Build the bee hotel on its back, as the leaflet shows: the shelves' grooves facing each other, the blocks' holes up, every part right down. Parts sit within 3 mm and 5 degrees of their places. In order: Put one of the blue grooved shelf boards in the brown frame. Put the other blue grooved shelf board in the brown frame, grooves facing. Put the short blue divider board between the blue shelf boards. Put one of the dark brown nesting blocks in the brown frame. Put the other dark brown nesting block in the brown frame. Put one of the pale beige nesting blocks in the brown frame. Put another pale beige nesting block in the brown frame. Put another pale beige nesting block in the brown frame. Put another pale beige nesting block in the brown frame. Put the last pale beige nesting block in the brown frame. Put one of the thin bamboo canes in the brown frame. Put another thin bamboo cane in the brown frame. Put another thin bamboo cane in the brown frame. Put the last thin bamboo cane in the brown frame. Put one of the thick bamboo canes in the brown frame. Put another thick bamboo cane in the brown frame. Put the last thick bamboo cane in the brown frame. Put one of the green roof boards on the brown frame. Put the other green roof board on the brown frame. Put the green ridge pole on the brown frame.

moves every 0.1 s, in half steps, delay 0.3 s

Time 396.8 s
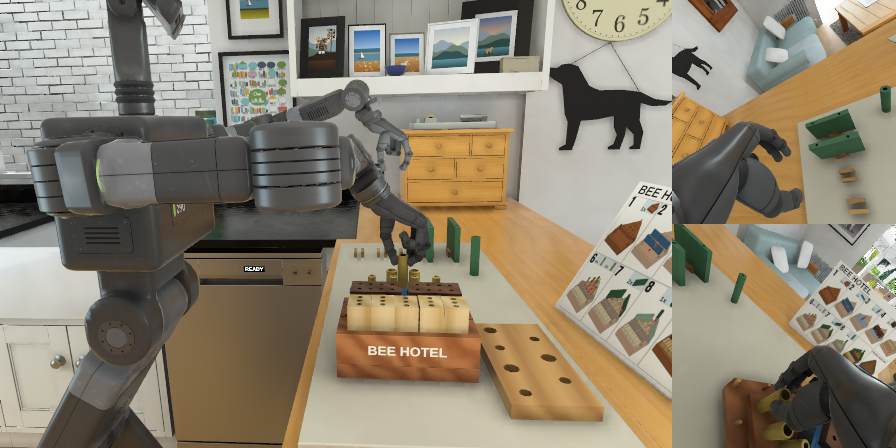C513 R531565457501600507599498515011t516533625i521559627m504559625r490540566l479539560e489511372 L541532572500600500403500474044t515483625i524424626m506424625r490460567l479461560e446507590

R499510497
R499510497
R497512497
R496510499
hold
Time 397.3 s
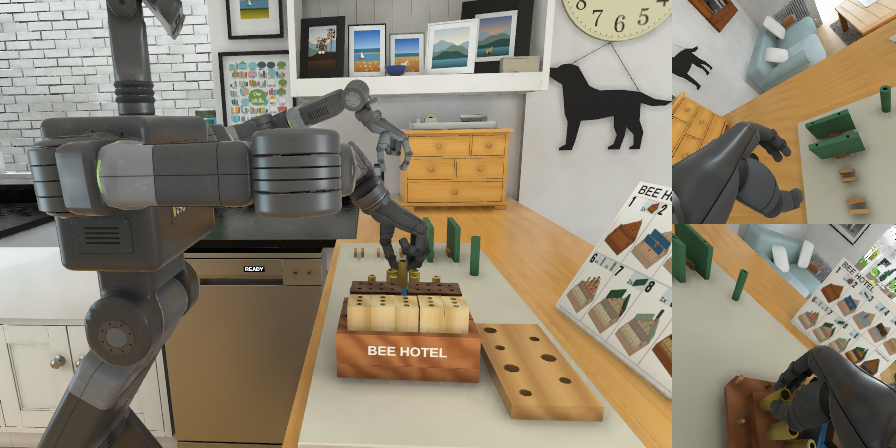C513 R531567458501600507599498515011t516533625i521559627m504559625r490540566l479539560e489512372 L541532572500600500403500474044t515483625i524424626m506424625r490460567l479461560e446507590

hold
R499500497
hold
Rt498501500i500499499m500499501
Rt499501500m500499500
R499498497t501500500i499500500m500500499
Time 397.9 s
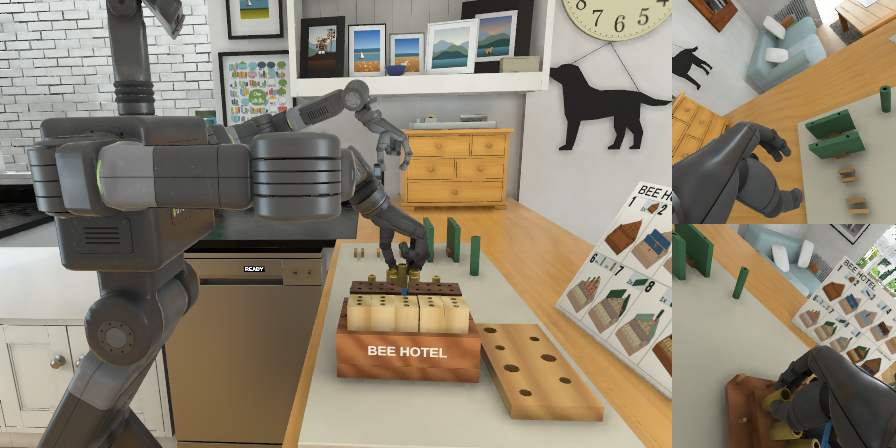C513 R531569458501600507599498515011t516533625i521559627m504559625r490540566l479539560e489513373 L541532572501600500403500474044t515483625i524424626m506424625r490460567l479461560e446507590

Rt501500499i500501500m500501499
Rt500499499i500502500m500502499
Rt500498500i500502500m500503500
Rt500496500i499505500m500505500
Rt500494500i501508500m501507501
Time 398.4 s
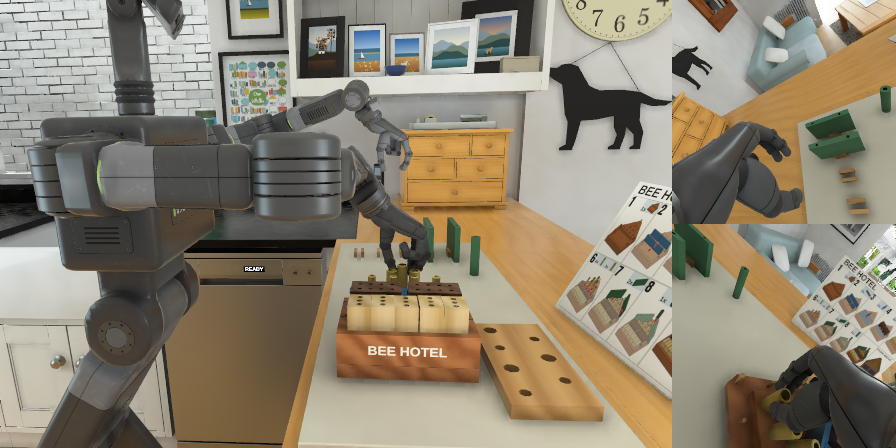C513 R531569458501600507599498515016t516530625i521561626m504561625r490540566l479539560e489513373 L541532572500600500403500474044t515483625i524424626m506424625r490460567l479461560e446507590

R496496499t499496500i502506500m502505501
R496484499i503503499
R496468499t499500500
R499458497m501500500
R499460497
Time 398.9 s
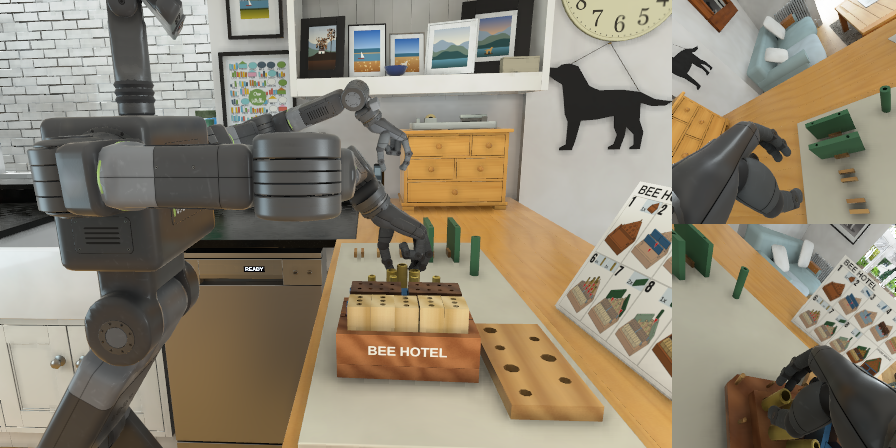C513 R531568458501600507599498515028t515525625i522568626m505568625r490540566l479539560e489513372 L541532572500600500403500474044t515483625i524424626m506424625r490460567l479461560e446507590

R499470497
hold
hold
hold
R497480497 L512496491496506499500t500495500i500506500m500505500
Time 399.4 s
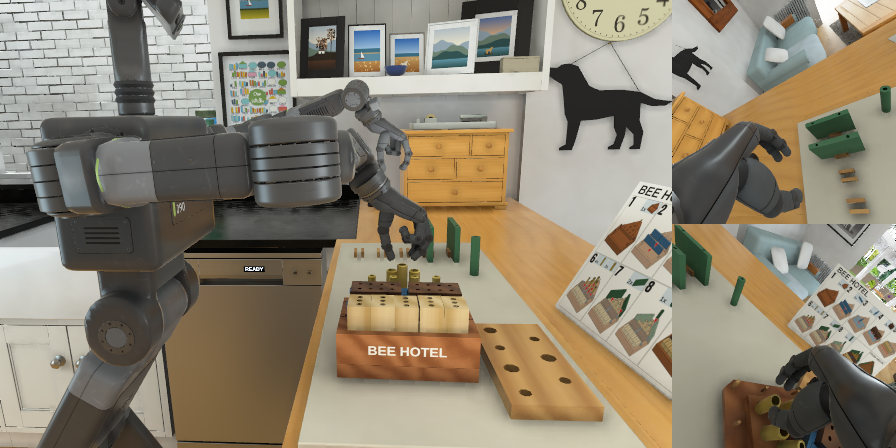C513 R531561458501600507599498515028t515525625i523568625m506568626r490540566l479539560e489509372 L541532572501600500403500474044t515483625i524424626m506424625r490460567l479461560e446507590

R496458494 L527496484492512497500t500494500
R495430485500502500500 L550496473488522498500m500505500
R492412469 L565502466484528497500t500495499i500503499m500502499r500500499
R485408446497504501500 L575518461480532497500t500487497i499507498m500506498r500500497l500500498
R481412423497506501500 L575540461480534497500t499499500i500501500m500501500r500500499l500501500
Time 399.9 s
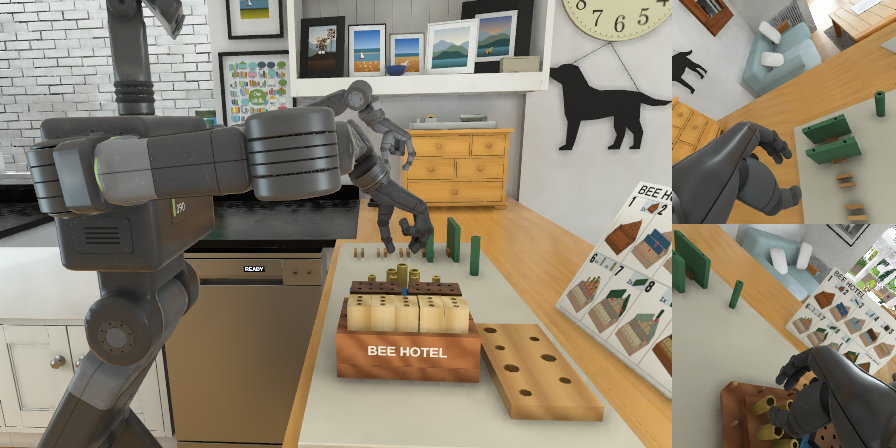C513 R531554457501600507599498514028t515525625i523568625m506568626r490540566l479539560e488505371 L546532570501600495402500481034t516478625i524430626m506428625r490460567l479461560e449506589

R476426407497506501500 L558572470484526498500i500498501r500500501
R474438395497506501500 L542600479488518498500l500500501
R471460390497508501500 L522612487492510499500r500500501
R469476385497510501500 L513610492496508499500e510530495
R470488383497508501500 L503586497
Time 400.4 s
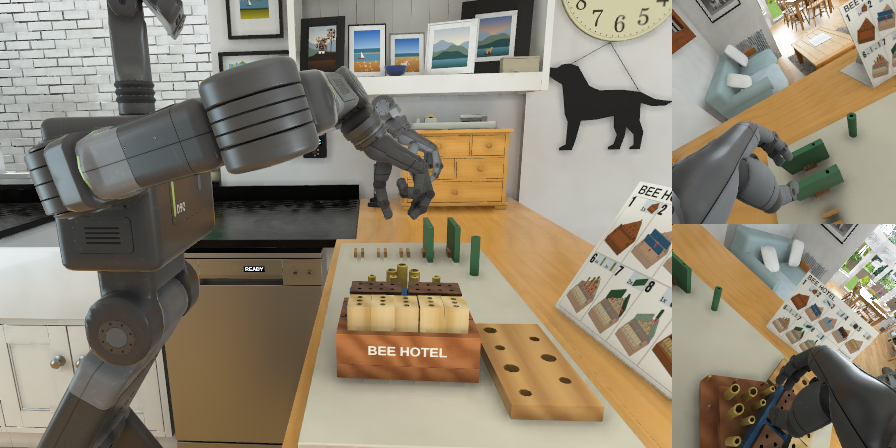C513 R527535439501600505599499510028t515525625i523568625m506568626r490540566l479539560e479496357 L562545561499598481400500504029t515475625i523431626m506430625r490460566l479461560e462509584

R470494381497508501500 L501558498
R470500381497508501500 L499530497
R470500381496510501500
R472498382496510501500
R471498384497508501500
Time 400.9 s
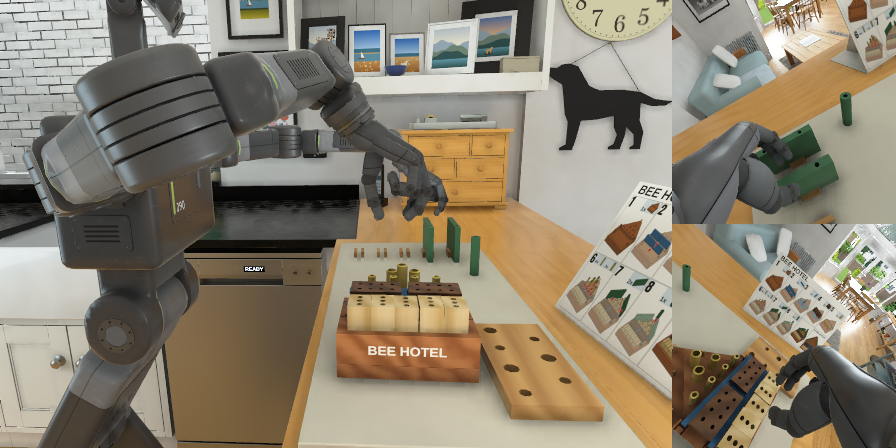C513 R520532411500600503600499503028t515525625i523568625m506568626r490540566l479539560e461498337 L564564560499598479400500508030t514476625i523430626m506430625r490460566l479461560e463514583

R472498388497508501500
R474498395497508501500
R478498418497506501500
R484498443497504501500
R493498472
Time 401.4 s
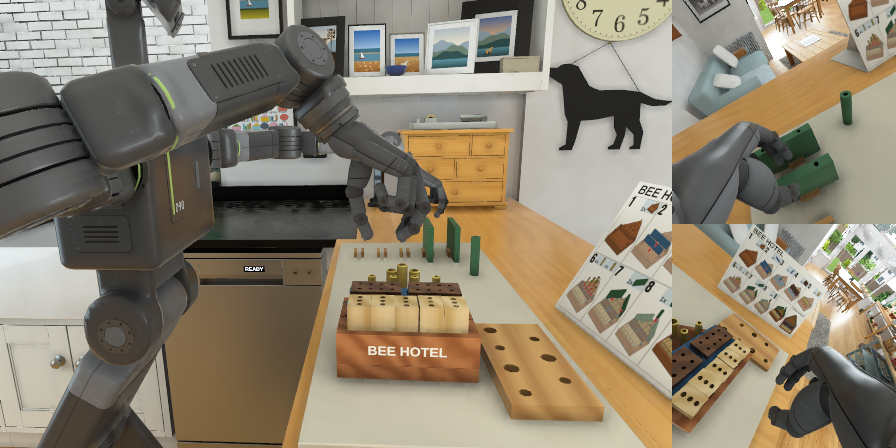C513 R514532384500600501600500496028t515525625i523568625m506568626r490540566l479539560e440504325 L564564560499598479400500508030t514476625i523430626m506430625r490460566l479461560e463514583

R498498489
hold
hold
hold
L498506499
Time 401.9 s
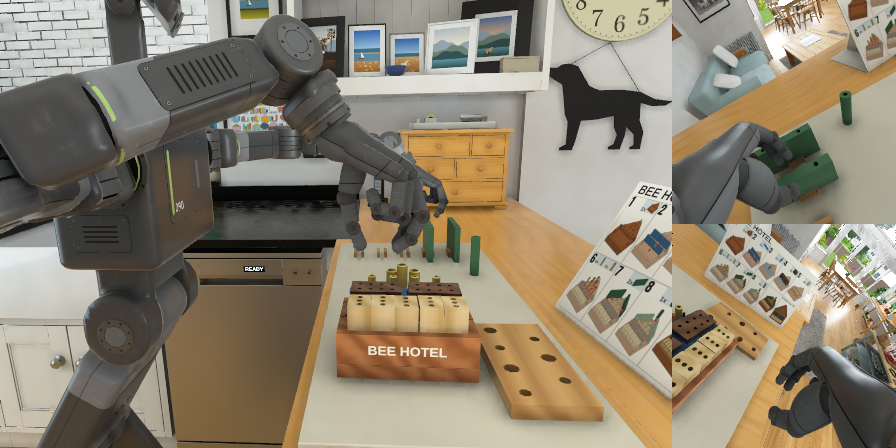C513 R512532376500600500600500494028t515525625i523568625m506568626r490540566l479539560e434506323 L564564560499598479400500508030t514476625i523430626m506430625r490460566l479461560e463514583

L498518499
L498528499497500501500
L498532499
L498530499
L499524497
L499512497
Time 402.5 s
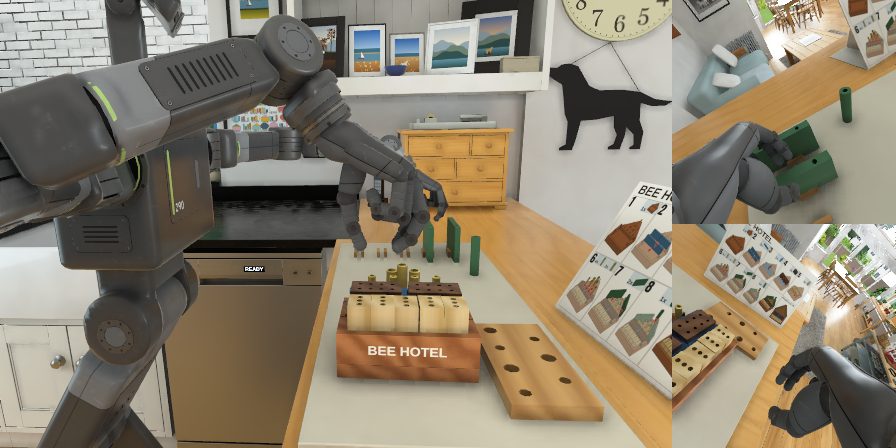C513 R512532376500600500600500494028t515525625i523568625m506568626r490540566l479539560e434506323 L564568560498598479400500508030t514476625i523430626m506430625r490460566l479461560e464516583

hold
hold
hold
hold
L497498501
hold
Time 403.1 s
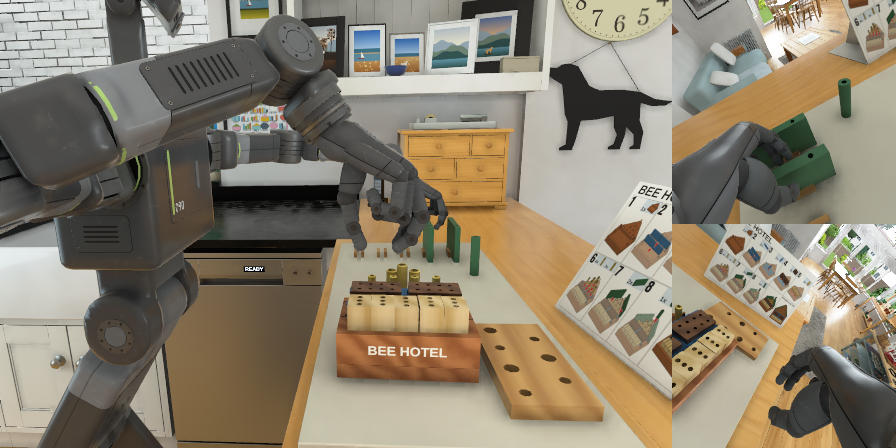C513 R512532376500600500600500494028t515525625i523568625m506568626r490540566l479539560e434506323 L564573560498598478400500508030t514476625i523430626m506430625r490460566l479461560e464517582

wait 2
Lt501492500i498506500m498508500
Lt502483499i498509500m498511500
Li499509500m498511500
Li499509500m500511498
Lt501490498i499509499m500513496
Lt501485496i499509499m501514495
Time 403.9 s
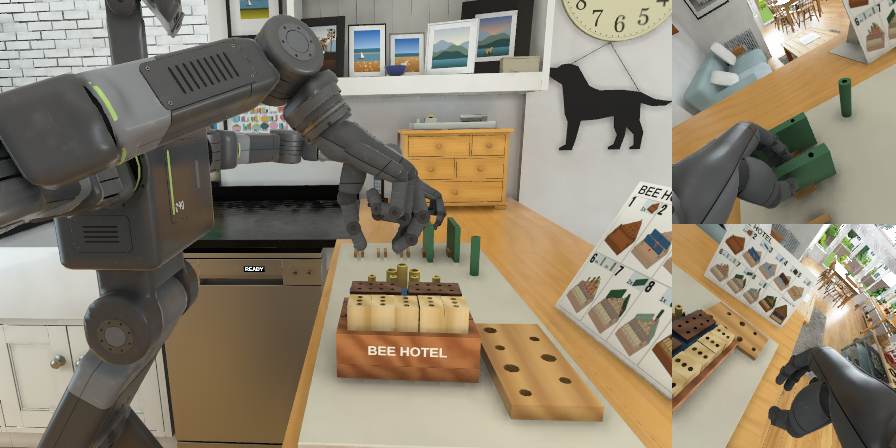C513 R512532376500600500600500494028t515525625i523568625m506568626r490540566l479539560e434506323 L564573560498598478400500508011t516464625i522438626m504439626r490460566l479461560e464517582

Lt502479494i499511498m501515494
Lt502472490i499511497
Lt502468487m501514493
L498500499t502466486
hold
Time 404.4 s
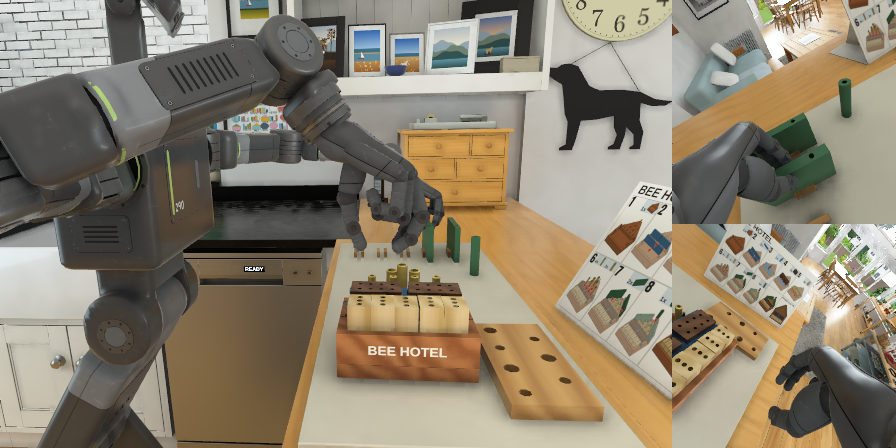C513 R512532376500600500600500494028t515525625i523568625m506568626r490540566l479539560e434506323 L564572560498598478400500508008t516465626i521442627m504442627r490460566l479461560e464517582

hold
L498480499
L498458499
L499422491501498498500
Re498500499 L495402479500496500500e495464502
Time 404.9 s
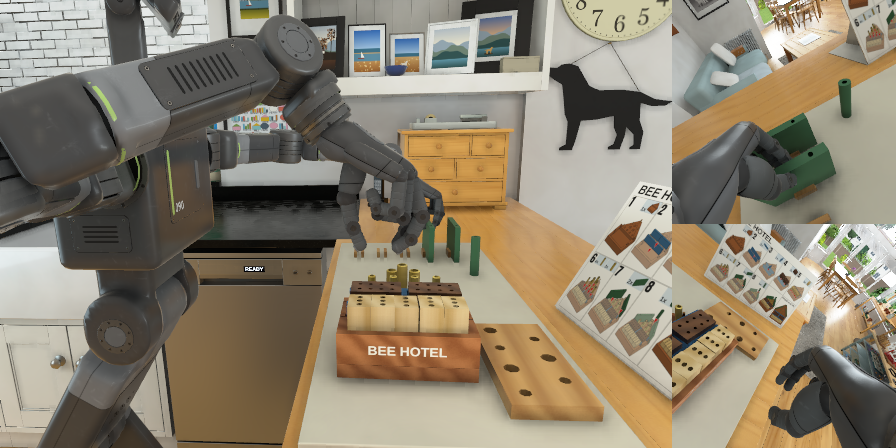C513 R512532376500600500600500494028t515525625i523568625m506568626r490540566l479539560e434506323 L564571560498598478400500508008t516463626i521440628m503441627r490460566l479461560e464517582

L488398449500492500500
L483412422500490500500
L479428397500486500500
L481442387501486498500
R498500499 L478456382501484498500
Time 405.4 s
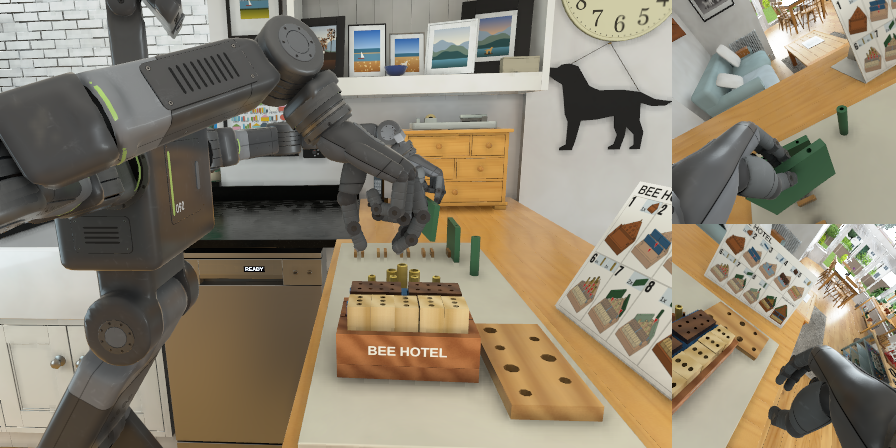C513 R512532376500600500600500494028t515525625i523568625m506568626r490540566l479539560e434506323 L563552552499598478400500503007t517462625i521438628m503441627r490460566l479461560e463510583

L478466377500484500500e530472477
Re496496501 L476478377500482500500e538472471
L478486377500484500500e546472461
L476492377498484499500
L477496375498484499500
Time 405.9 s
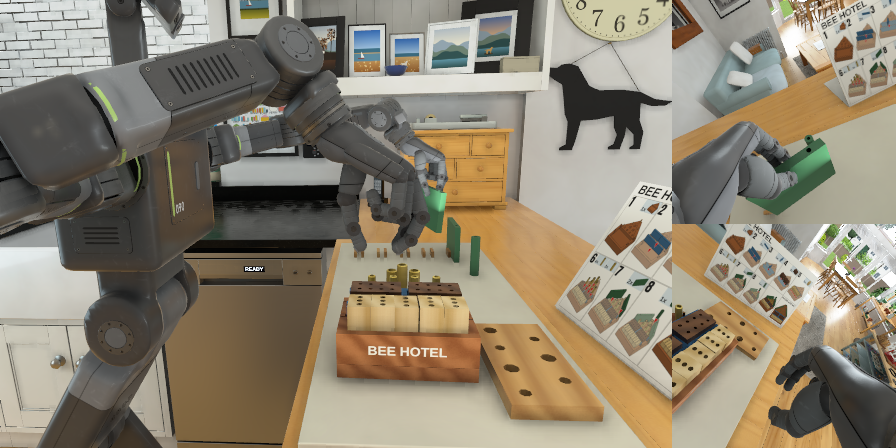C513 R512532376499600500600500494028t515525625i523568625m506568626r490540566l479539560e434506323 L558543524503598479400501490007t517462625i521438628m503441627r490460566l479461560e468504579

L477498375500484500500
L476498377500484500500e563474425
L475498374500482500500e563470414
L477498375501482498500e561474405
L476498377501484498500e558482397
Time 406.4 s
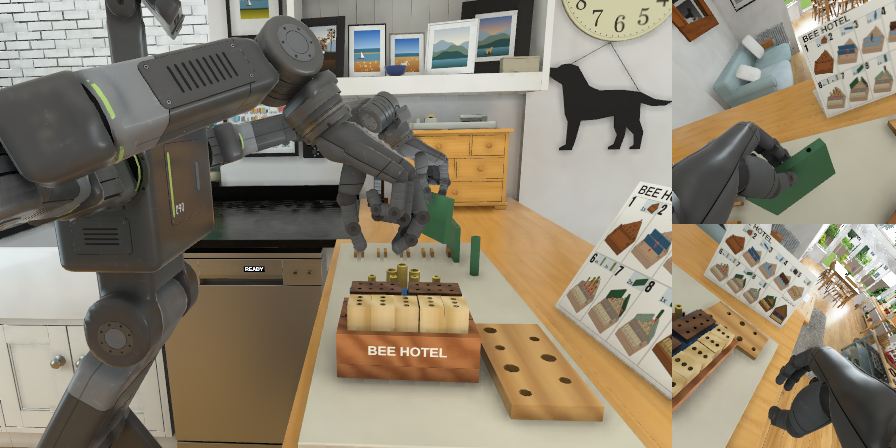C513 R512532376500600500600500494028t515525625i523568625m506568626r490540566l479539560e434505323 L553542494506598480403502477007t517462625i521438628m503441627r490460566l479461560e482499565

L475496379498484499500e551482393
L476498383498484499500e543480386
L479496393500484500500
L482496415501488498500
L487496442501492498500
